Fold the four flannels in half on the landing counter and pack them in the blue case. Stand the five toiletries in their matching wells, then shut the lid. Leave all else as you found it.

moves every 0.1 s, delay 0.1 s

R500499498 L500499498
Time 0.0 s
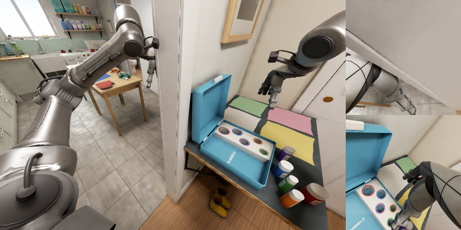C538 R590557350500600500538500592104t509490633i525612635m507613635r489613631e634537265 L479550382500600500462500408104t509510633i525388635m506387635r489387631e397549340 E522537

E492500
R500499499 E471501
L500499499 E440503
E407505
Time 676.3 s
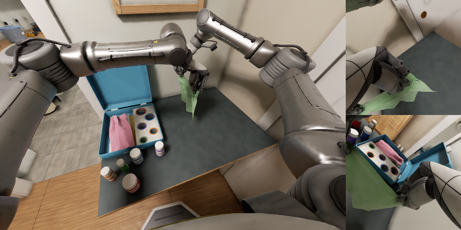C547 R509577401494598516407500464000t517542634i526553636m507551636r489551632e587542337 L524577359500600500406500466000t518455633i530446635m507445635r488447632e418532318 E488546

Rt504532484 Lt503472486
Rt504532484 L499499498t503472486
R497499498t504532484 L497499497t503472486
R495499496t504532484 L495500496t503472486
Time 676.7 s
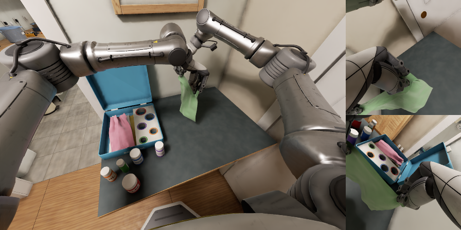C547 R509577401494598516407500464000t517542634i526553636m507551636r489551632e587542337 L524577359500600500406500466000t518455633i530446635m507445635r488447632e418532318 E488546

R491500494t504532484 L491500494t503472486
R487500492499501500500t504532484 L487500492t503472486
R484501490t504532484 L483500490t503472486
R482501489500501499500t504532484 L482501489t503472486
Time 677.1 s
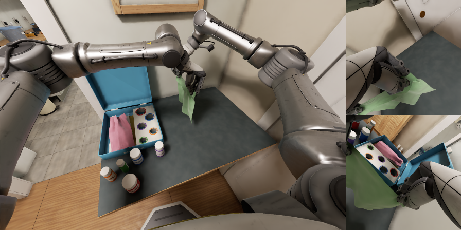C547 R505577398494599516406500465000t517542634i526553636m507551636r489551632e586542338 L519577357500600500406500466000t518455633i530446635m507445635r488448632e414532317 E488546

R482502489500501499500t503529487i494481491 L481501489500501500500t503472486
R483502489499501500500t503527488i494482492m498491495 L482502489t503472486
R482505490t502519493i496487495m499494497 L482505490t503472486
R481508490499500500500t501515495i496489496 L481507490t503472486
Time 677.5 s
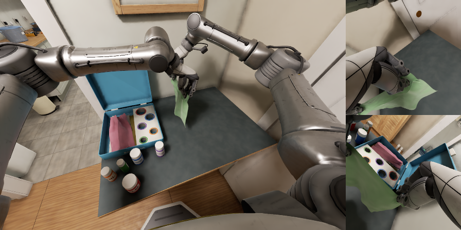C547 R497578394495599515406500466000t517542634i526553635m506551636r489551632e584543339 L512578353500600500406500466000t518455633i530446635m507445635r488448632e406533314 E488546

R482510490t501515495e488504505 L482510490t503472486
R484512492499500500500t501515495m499495497e491504503 L485513492t503472486e487506495
R492515495t501515494 L492515495t503472486
R501517499499500500500t501515494 L501517498t503472486
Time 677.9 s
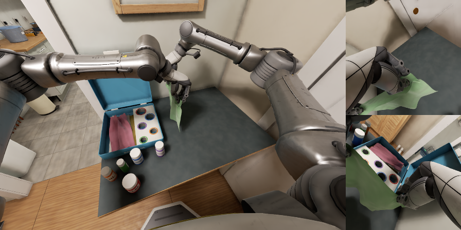C547 R491583391495599513406500466000t517542634i525554636m506551636r489551632e581544340 L505583350500600500406500466000t518455633i530446635m507445635r488448632e399535312 E488546

R508518502t501515494 L507518501t503472486
R511517503499500500500t501515494 L510518503t503472486
R512516503t501515494 L512516503t503472486
R512514504500500499500t501515494 L513514503t503472486
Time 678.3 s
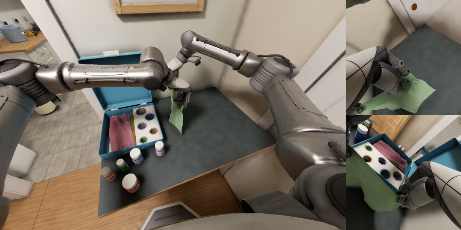C547 R494592392495599511406500466000t517542634i525554636m506551635r489551632e582549339 L508592351500600500406500467000t518455633i530446635m507445635r489448632e400540313 E488546

R514513504500500499500t501515495 L514512503t503472486
R515512504t501515495 L515511504t503472486
R516511505499500500500t501515495 L516511504t503472486
R517511505t501515495 L517511505t503472486
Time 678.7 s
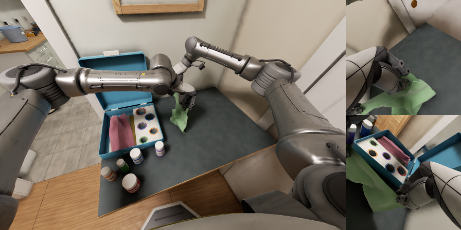C547 R500598395496599511406500466000t517542634i525554636m506551635r489551632e585552338 L515597353500600500406500467000t518455633i530446635m507445635r489448632e407544316 E488546

R516510505t501515494 L517511505t503472486
R515510505t501515494e502504499 L516511504t503472486
R515511504t501515494e501503500 L515511504t503472486
R515510504t501515495 L515511504t503472486
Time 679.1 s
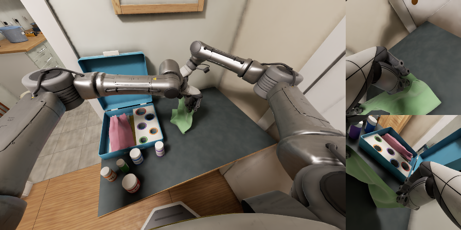C547 R508603397496599510406500467000t517542634i525554636m506551635r489551632e588555337 L522603356500600500406500467000t518455633i530446635m507445635r489448631e414548318 E488546

R516510505t501515495 L516511504t503472486
R516511505t501515495 L516510505t503472486
R516511504t501515495 L516510505t503472486
R515510504t501515494 L516511504t503472486
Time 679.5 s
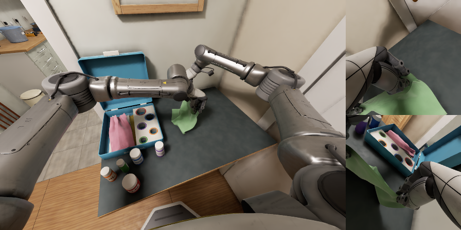C547 R515608400496599510406499467000t517542634i525554636m506551635r489551632e590557336 L529608358500600499406500467000t518455633i530446635m507445635r489448631e422552320 E488546

R515511505500500499500t501515494 L515511504t503472486
R515512504t501515494 L514511504501500499500t503472486e516507501
R514512504501500498500t501515495 L514511504501500498500t503472486
R514512504501500497500t501515495 L514512504502500498500t503472486
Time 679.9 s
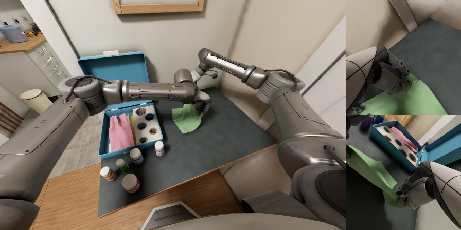C547 R522614402497599510406500466000t517542634i525554636m506551635r489551632e592559335 L536614361501600500406501467000t518455633i530446635m507445635r489448631e429555321 E488546

R513511503501500497500t501515495 L513512503502500497500t503472486
R511510503t501515495 L512510502t503472486
R508508502501500498500t501515494 L509508502501499498500t503472486
R506505501t501515494 L506505501t503472486
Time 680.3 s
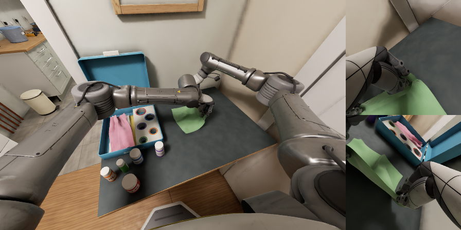C547 R528619404500599511406504466000t517542634i525554636m506551635r489551632e592561335 L542619363504600501406504467000t518455633i530446635m507445635r489448631e435560320 E488546

R503502500501500499500t501515494 L502502500501500499500t503472486
Rt501515495 Lt503472486
Rt501515495 Lt503472486
Rt501515495 L499499498t503472486
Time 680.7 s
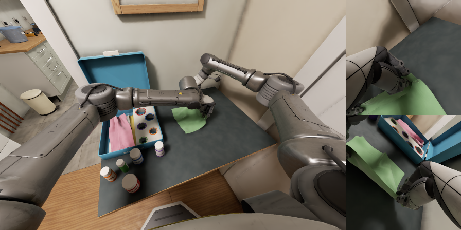C547 R529620405501599512406505466000t517542634i525554636m506551635r489551632e592562334 L543620364505600502406505467000t518455633i530446635m507445635r489448631e436561320 E488546

Rt501515495 Lt503472486
Rt501515494 Lt503472486
R499499499t501515494 Lt503472486
R499499500t501515494 Lt503472486
Rt501515495 Lt503472486
Rt501515495 Lt503472486
